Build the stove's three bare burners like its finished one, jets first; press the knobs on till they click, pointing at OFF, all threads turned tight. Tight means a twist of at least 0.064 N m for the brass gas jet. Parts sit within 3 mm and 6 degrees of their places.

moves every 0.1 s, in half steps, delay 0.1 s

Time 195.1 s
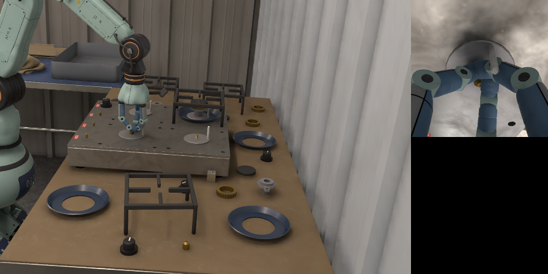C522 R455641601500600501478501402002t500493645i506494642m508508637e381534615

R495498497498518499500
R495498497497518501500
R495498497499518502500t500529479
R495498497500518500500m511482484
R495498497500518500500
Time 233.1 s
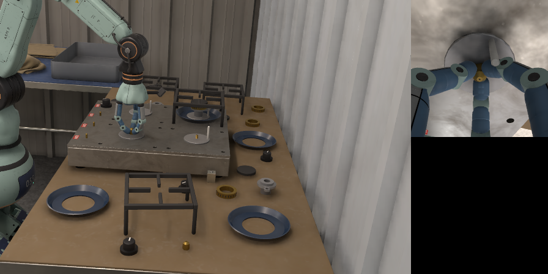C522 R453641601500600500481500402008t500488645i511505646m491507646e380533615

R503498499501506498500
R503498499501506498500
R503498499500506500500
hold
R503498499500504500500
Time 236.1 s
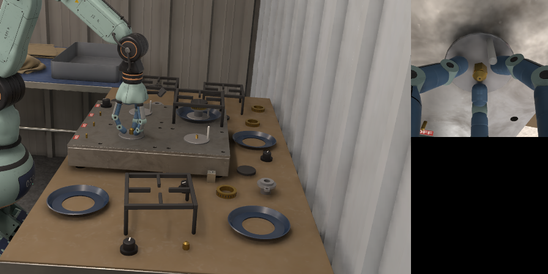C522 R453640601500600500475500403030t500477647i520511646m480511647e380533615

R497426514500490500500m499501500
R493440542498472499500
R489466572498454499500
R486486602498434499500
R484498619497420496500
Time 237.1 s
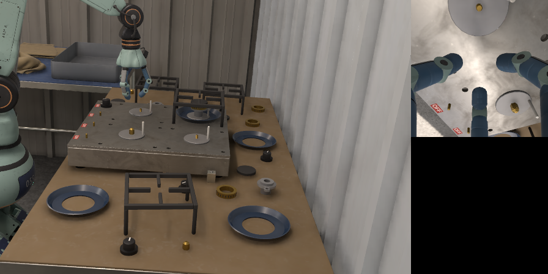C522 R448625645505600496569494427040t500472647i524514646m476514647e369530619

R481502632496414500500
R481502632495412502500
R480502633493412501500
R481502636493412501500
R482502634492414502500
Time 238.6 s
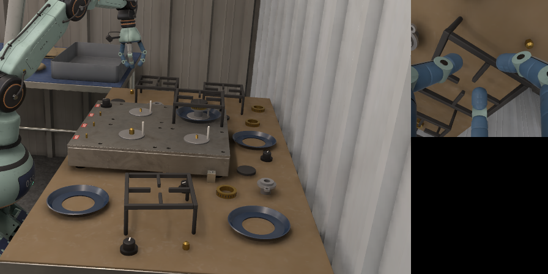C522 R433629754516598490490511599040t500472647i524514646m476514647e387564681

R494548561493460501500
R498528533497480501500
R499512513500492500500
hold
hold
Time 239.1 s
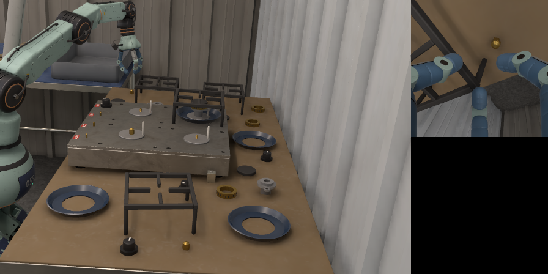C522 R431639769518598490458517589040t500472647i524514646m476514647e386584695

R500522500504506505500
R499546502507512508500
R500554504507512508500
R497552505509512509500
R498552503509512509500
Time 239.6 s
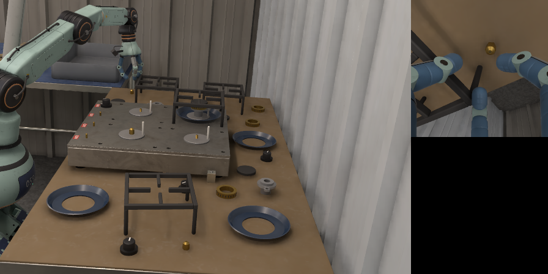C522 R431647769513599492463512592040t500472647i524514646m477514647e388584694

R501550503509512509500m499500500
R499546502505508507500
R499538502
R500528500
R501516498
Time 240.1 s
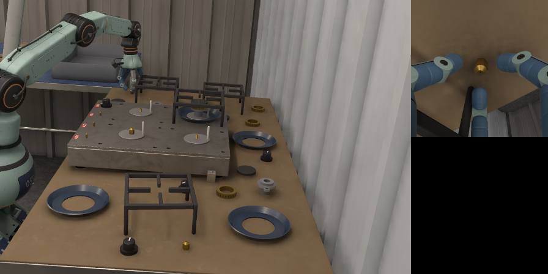C522 R430660770506600497470505595040t500472647i524514646m476514647e390586694

R500506500
R500502500
hold
Ri500500501
Rt500505500i497498501m504497500
hold
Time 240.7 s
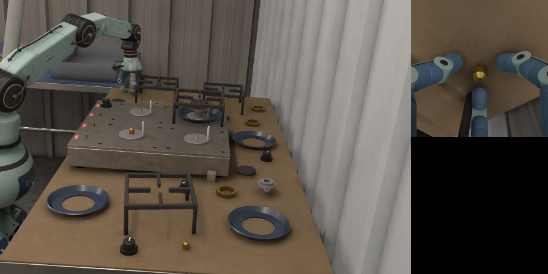C522 R430662770506600497470505595040t500472647i524514646m476514647e391586694

Rt500505500i496497500m504497500
Rt500505500i495497500m505498500
Rt500505500i495497499m505498500
Rt500505500i495497500m505498500
Rt500505500i495497500m505497500
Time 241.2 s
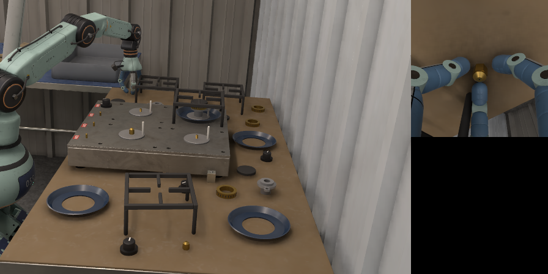C522 R430662770506600497470505595025t500481647i520511647m483510647e391586694

Rt500505500i495497500m505497500
Rt500505500i494497500m505497500
Rt500505500i494497499m505497500
Rt500505500i495497500m505497500
Rt500500499i497498499m501499499
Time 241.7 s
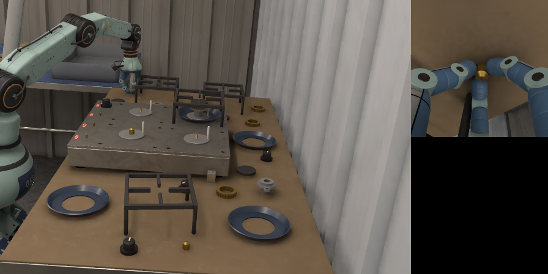C522 R430662770506600497470505595012t500488647i514508647m489507647e391586694

Rt500505497i493496496m507496495
Rt500510494i487492492m513492491
Rt500514493i483490490m517490489
hold
hold
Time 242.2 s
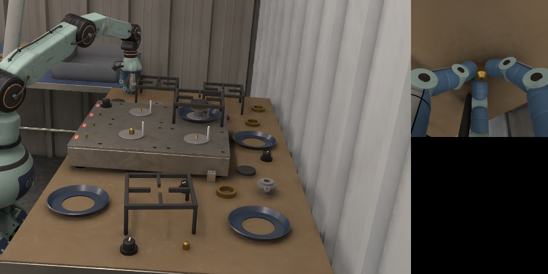C522 R430663770506600497470505595008t500489646i513507646m490506646e391586694

R500488500t500512494
R500472500
R500442500
R500414500
R500400491500498500500
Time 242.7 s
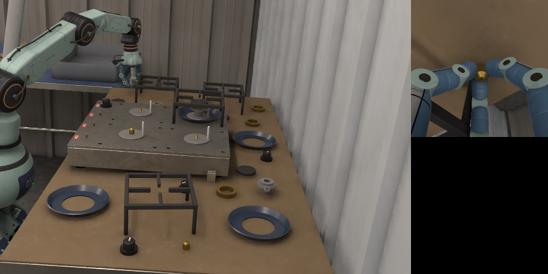C522 R430653770506600497470505595008t500489646i513507646m490506646e390585693

R500398479500496500500
R500398452500492500500
R499400419500486500500
R501422393499480502500
R501444376499478502500
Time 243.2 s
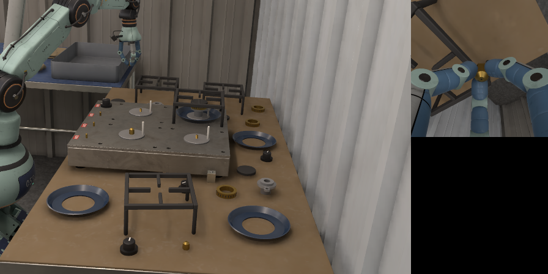C522 R430628760507600498464504593008t500489646i513507646m490506646e388566682

R501472372499478502500
R501492372499476502500
R502500370499476502500
R502500370499476502500
R500500369497476501500
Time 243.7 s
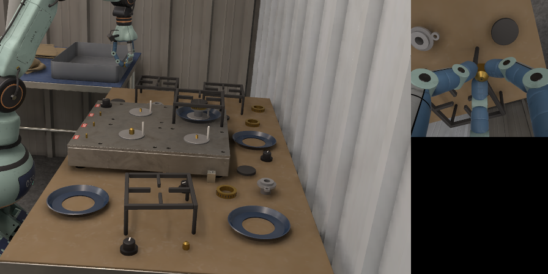C522 R430621721506600500442503582008t500489646i513507646m490506646e383541651

R501500372497478501500
R502500375499478502500
R501500372500476500500
R501500372498476499500
R502500375497478501500
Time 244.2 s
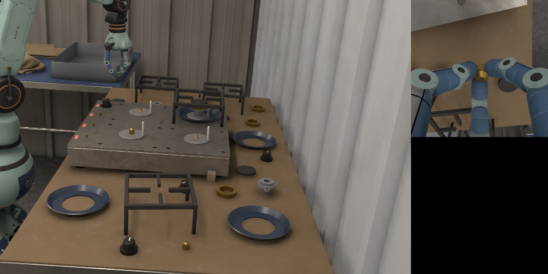C522 R430621686506600502425503567008t500489646i513507646m490506646e372531625

R502502391497480501500
R503506410498484499500
R503512442498490499500
R502516471497494501500m515491490
hold
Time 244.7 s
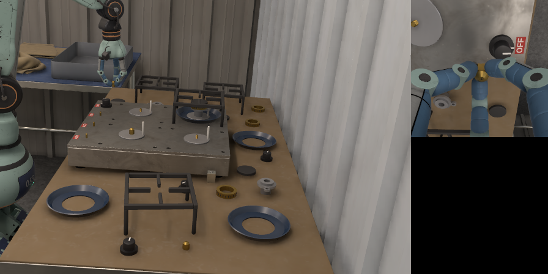C522 R429623662505600503416503555008t500489646i513507646m490506646e360528614

R501504498
hold
hold
B501500500
B509499500
B523498500
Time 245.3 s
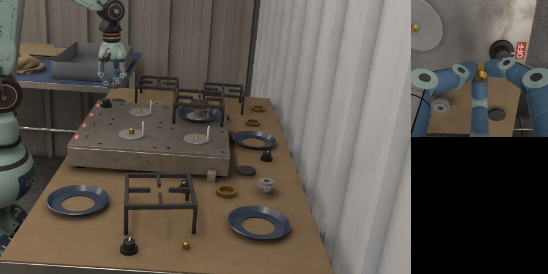C522 R430624661505600502416503554008t500489646i513507646m490506646e360528614

B538498500
B549497500
B554497500
B552497500
B544497500
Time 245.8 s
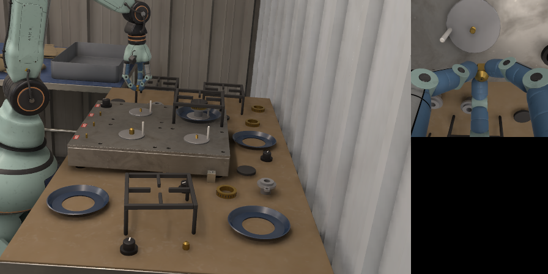C522 R454624659505600502416503554008t500489646i513507646m490506646e381528613

B532497500
B517499500
hold
R492498502501500498500
Rt500513493m515491491
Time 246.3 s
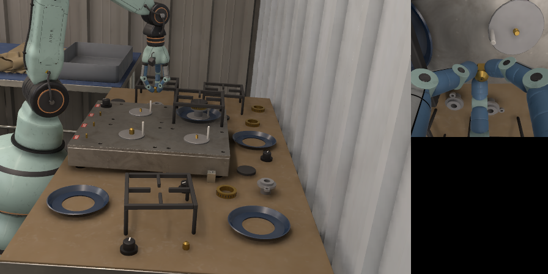C522 R466624659505600502416503554008t500489646i513507646m490506646e396528612

hold
hold
hold
hold
R491496495
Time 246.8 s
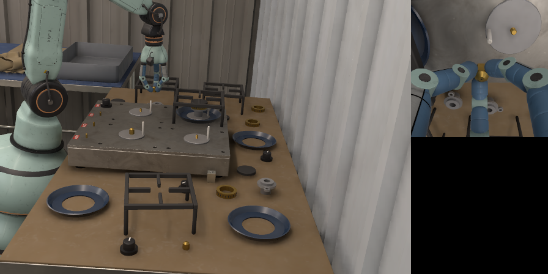C522 R465624659505600502416503554008t500489646i513507646m490506646e395528612

R481496489
R461508480
R450526474
R459542479
R476550489
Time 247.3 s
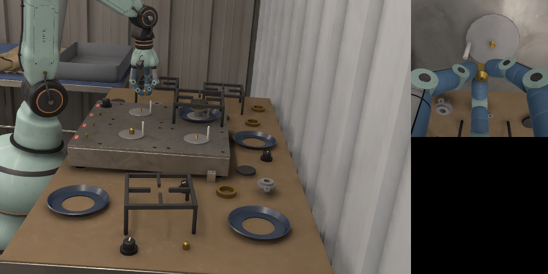C522 R456627654506600503416503554008t500489646i513507646m490506646e389528607

R491540495
R498522499
R500508500
hold
hold
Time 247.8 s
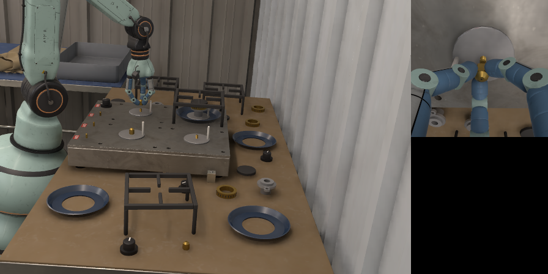C522 R454635653505600503416503554008t500489646i513507646m490506646e390528608

R500502500
R500504500
R500508500
R500510500
R500510500
R500510500
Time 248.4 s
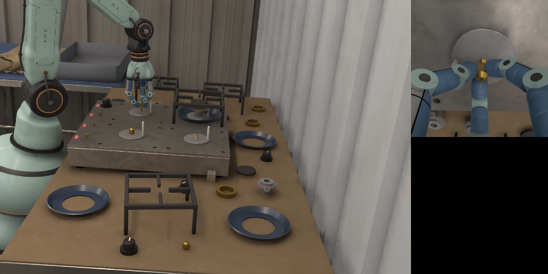C522 R454637653505600502416503554008t500489646i513507646m490506646e391528609

R502510501
R502508501
R500508500
R500510500
R500498500
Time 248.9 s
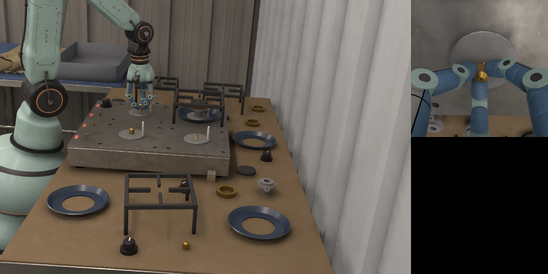C522 R455639653505600503416503554008t500489646i512507646m490506646e392528610

hold
hold
hold
hold
hold
R497488501
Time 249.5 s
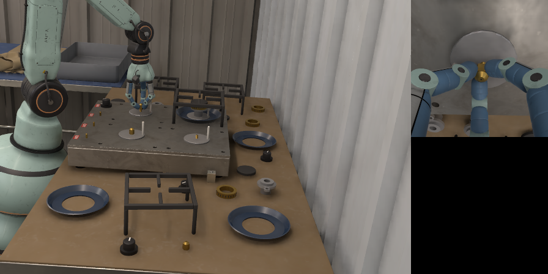C522 R455638653505600503416503554008t500489646i512507646m490506646e392528609

R497476501
R498474499
R500480500
R500492500
R500502500
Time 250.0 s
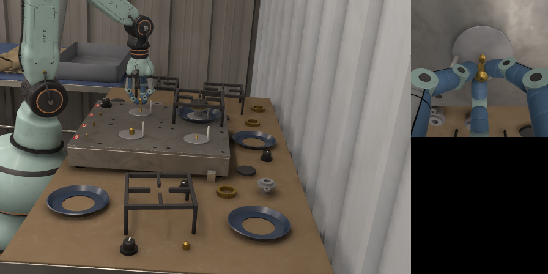C522 R454633653505600503416503554008t500489646i513507646m490506646e389528608

R500504500
hold
hold
R500502500
R500504500
R502508501
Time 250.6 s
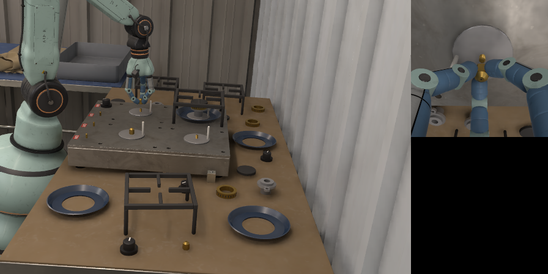C522 R454634653505600503416503554008t500489646i513507646m490506646e389528608

R501510503
R499510502
R498510499
R500510500
R500510500
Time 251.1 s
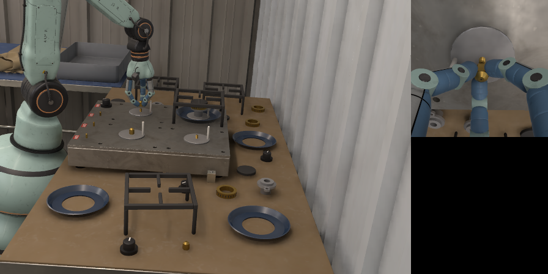C522 R454636654505600502416503554008t500489646i513507646m490506646e391528609

R500510500
R500510500
R500508500
R500508500
R500510500
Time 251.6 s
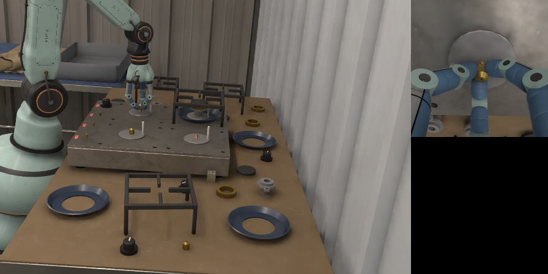C522 R454639654505600503416503554008t500489646i513507646m490506646e392528610

hold
R500500500i485489490m514491491
R500500500
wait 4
R500500500500538500500
R501500498499576502500
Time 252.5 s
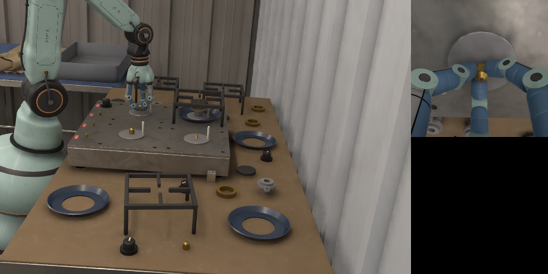C522 R454640654505600503416503554008t500489646i513507646m490506646e393528610

R499500497499590502500
R499500497500590500500
R498500499500582500500
R498500499500568500500
R498500499500542500500
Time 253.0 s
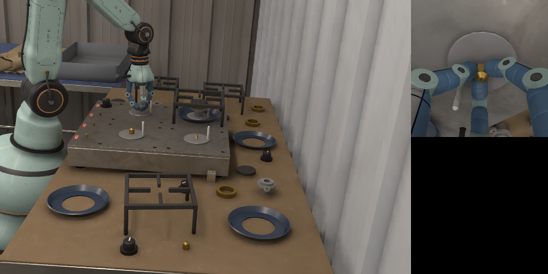C522 R454640653505600498478503598008t500489646i513507646m490506646e394528610

Rt499513493i485491491
hold
hold
Rt500496499i504502500m497502500
hold
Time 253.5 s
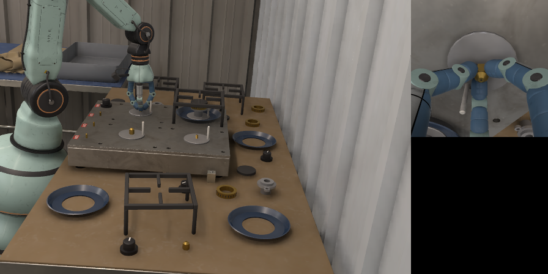C522 R454640653505600497497503600008t500489646i512507646m490506646e394528611

Rt500495499m496502500
Rt500495499i505502500m496502499
Rt500494501i506503501m496502500
Ri506504502m495503501
Ri507504502m494504502
